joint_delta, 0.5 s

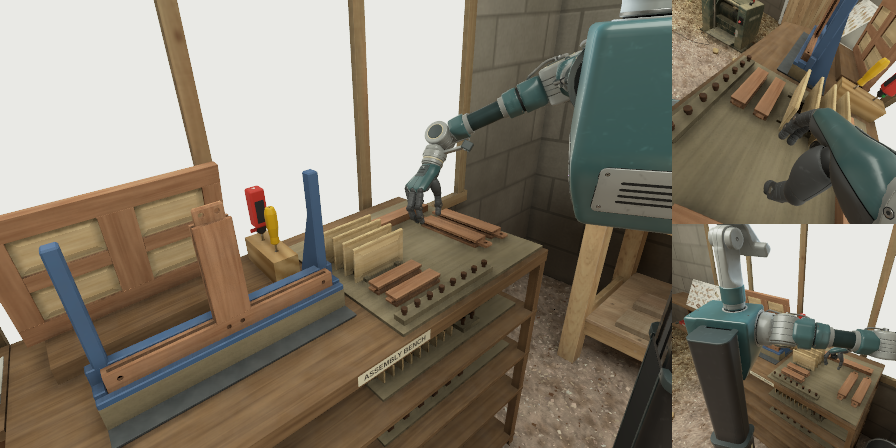R joints 50 80 -77 85 130 -60 -78, 403 -376 109, -19 10 -98, 42 91 1, 59, tips 15 10 124, 24 84 126, 6 84 125, -10 40 66, -22 39 60. Torso joints 791. Base. Camera 132 591 567, 46 -78 -43, -88 -47 -8

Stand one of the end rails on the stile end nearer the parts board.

R504375455116568236358501t500500500i500500500m500500500r500500499l500500500
